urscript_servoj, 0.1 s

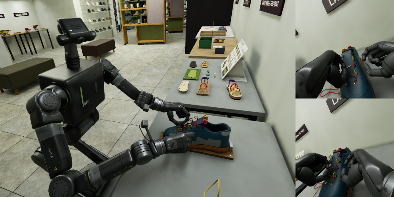R joints 38 29 -30 99 61 -27 41, 599 -53 104, 22 91 -35, 94 -10 34, 5, tips 18 32 107, 18 61 108, 6 44 74, -10 40 66, -21 39 59. L joints 51 10 -51 109 -17 -86 69, 588 10 108, 58 -14 -80, -81 -25 -54, 0, tips 18 -38 106, 19 -52 108, 7 -45 63, -10 -43 56, -22 -42 51. Torso joints 203. Base. Camera 668 -660 607, -31 82 -47, 94 32 -6
servoj([0.6659, 0.4989, -0.5225, 1.7311, 1.0703, -0.4630, 0.7233]) # right
rq_move(241) # right
set_thumb([0.018, 0.032, 0.107]) # right
set_index([0.018, 0.061, 0.108]) # right
set_middle([0.006, 0.044, 0.074]) # right
set_ring([-0.010, 0.040, 0.066]) # right
set_little([-0.021, 0.039, 0.059]) # right
servoj([0.8980, 0.1765, -0.8948, 1.9049, -0.2941, -1.4945, 1.1985]) # left
rq_move(255) # left
set_thumb([0.018, -0.038, 0.106]) # left
set_index([0.019, -0.052, 0.108]) # left
set_middle([0.007, -0.045, 0.063]) # left
set_ring([-0.010, -0.043, 0.056]) # left
set_little([-0.022, -0.042, 0.051]) # left
set_torso([0.203])
set_base([0.000, 0.000, 0.0000])

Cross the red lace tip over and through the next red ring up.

servoj([0.6652, 0.4827, -0.5193, 1.7351, 1.0419, -0.4733, 0.7398]) # right
rq_move(240) # right
set_thumb([0.018, 0.033, 0.107]) # right
set_ring([-0.010, 0.040, 0.065]) # right
set_little([-0.021, 0.039, 0.060]) # right
servoj([0.8773, 0.1995, -0.8774, 1.9139, -0.2661, -1.4251, 1.2162]) # left
set_thumb([0.018, -0.044, 0.103]) # left
set_index([0.020, -0.046, 0.104]) # left
set_little([-0.021, -0.041, 0.051]) # left
set_base([0.000, 0.000, -0.0001])
